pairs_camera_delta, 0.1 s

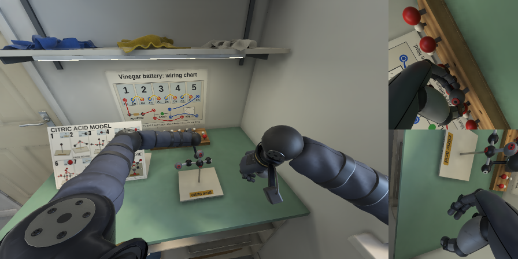R 225 165 439, 63 58 52, -70 13 70, 40, tips 15 19 124, 24 74 126, 7 74 125, -10 40 66, -21 39 60. L -88 60 870, -79 10 61, -58 23 -78, 26, tips 15 -25 124, 24 -66 125, 6 -66 125, -10 -40 61, -21 -40 56. Base. Head 36 34. Camera 591, 0 -83 -56

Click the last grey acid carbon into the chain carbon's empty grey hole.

R: position x=+0 y=+0 z=+0 grip=+1 thumb thumb_x=+0 thumb_y=+0 thumb_z=+0 index index_x=+0 index_y=+1 index_z=+0 ring ring_x=+0 ring_y=+0 ring_z=-1 little little_x=+0 little_y=+0 little_z=+0 | L: position x=+0 y=-2 z=-1 grip=-15 thumb thumb_x=+0 thumb_y=-5 thumb_z=-1 index index_x=+0 index_y=+3 index_z=+0 middle middle_x=+0 middle_y=+3 middle_z=-1 ring ring_x=+0 ring_y=-1 ring_z=-2 little little_x=+0 little_y=-1 little_z=-1 | base forward=+0 left=+0 turn_left=+0.0 | head pan=-0.1 tilt=+0.0
